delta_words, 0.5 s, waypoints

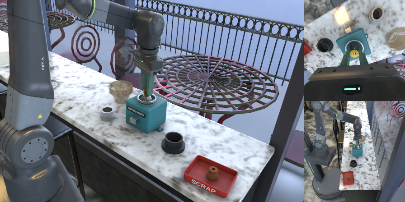R 3 430 848, 0 100 -1, -53 0 85, 26. Camera 574, 2 49 87, 100 -4 0

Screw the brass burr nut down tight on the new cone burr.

R up 1 cw 51 close 26
